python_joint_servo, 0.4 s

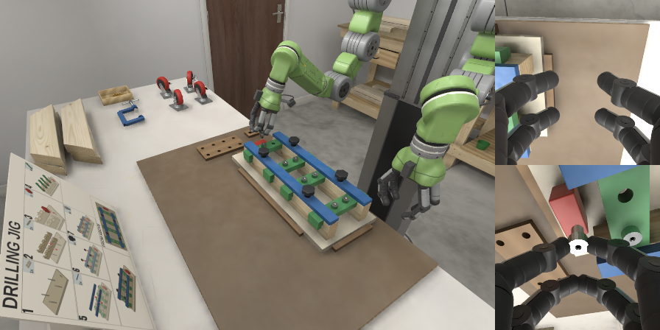R joints -6 -2 30 99 118 139 57, 536 -184 986, 33 -11 -94, 30 95 0, 10, tips 18 -12 146, 18 14 147, -18 5 143, -18 -5 143. L joints 17 -25 95 40 57 -144 -50, 464 311 1012, 0 -1 -100, 0 100 -1, 32, tips 18 24 147, 18 -24 147, -18 -24 147, -18 25 146. Torso joints 777. Base. Camera 997 521 1481, -40 -68 -61, -85 52 -1
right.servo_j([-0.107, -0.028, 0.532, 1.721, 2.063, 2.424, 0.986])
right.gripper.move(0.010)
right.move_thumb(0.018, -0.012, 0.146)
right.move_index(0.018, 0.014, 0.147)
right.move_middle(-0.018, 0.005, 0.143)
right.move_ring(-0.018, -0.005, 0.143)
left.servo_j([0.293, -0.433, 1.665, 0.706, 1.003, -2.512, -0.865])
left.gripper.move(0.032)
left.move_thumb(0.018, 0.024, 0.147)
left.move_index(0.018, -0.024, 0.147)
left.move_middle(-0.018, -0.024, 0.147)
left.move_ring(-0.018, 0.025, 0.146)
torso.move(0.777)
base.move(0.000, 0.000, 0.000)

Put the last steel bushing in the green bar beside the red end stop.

right.servo_j([-0.240, -0.055, 0.561, 1.732, 1.966, 2.499, 1.039])
right.gripper.move(0.000)
right.move_thumb(0.018, 0.014, 0.130)
right.move_index(0.018, -0.025, 0.121)
right.move_middle(-0.018, -0.023, 0.125)
right.move_ring(-0.018, 0.023, 0.125)
left.servo_j([0.415, -0.381, 1.623, 0.701, 1.001, -2.521, -0.983])
left.move_thumb(0.018, 0.025, 0.147)
